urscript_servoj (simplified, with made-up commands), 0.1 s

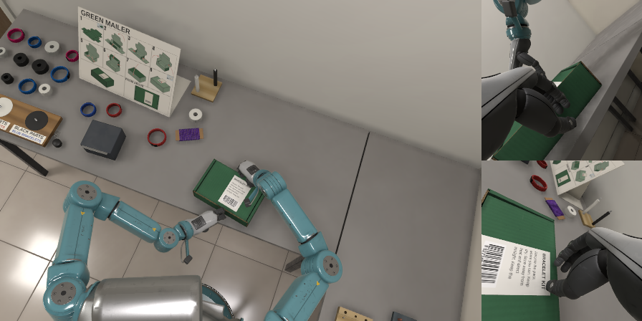R joints 71 33 -63 90 62 -63 7, 583 -109 96, 0 0 -100, 73 68 0, 26, tips 15 27 125, 21 68 125, 4 68 126. L joints 80 25 -116 119 -18 -58 99, 430 -45 42, 37 -33 -87, -64 58 -50, 17, tips 15 -31 125, 21 -63 125, 4 -63 125. Torso joints 273. Base. Camera 145 -121 1381, 36 4 -93, 23 -97 5
right: servoj([1.2370, 0.5785, -1.1073, 1.5672, 1.0878, -1.0917, 0.1221])
right: rq_move(186)
right: set_thumb([0.015, 0.027, 0.125])
right: set_index([0.021, 0.068, 0.125])
right: set_middle([0.004, 0.068, 0.126])
left: servoj([1.3910, 0.4431, -2.0297, 2.0821, -0.3194, -1.0072, 1.7243])
left: rq_move(210)
left: set_thumb([0.015, -0.031, 0.125])
left: set_index([0.021, -0.063, 0.125])
left: set_middle([0.004, -0.063, 0.125])
set_torso([0.273])
set_base([0.000, 0.000, 0.0000])

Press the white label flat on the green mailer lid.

right: servoj([1.2366, 0.5780, -1.1078, 1.5659, 1.0878, -1.0910, 0.1214])
right: set_index([0.022, 0.068, 0.125])
left: servoj([1.3924, 0.4343, -2.0191, 2.0462, -0.3105, -0.9768, 1.7273])
left: rq_move(208)
left: set_thumb([0.015, -0.031, 0.124])
left: set_index([0.022, -0.063, 0.126])
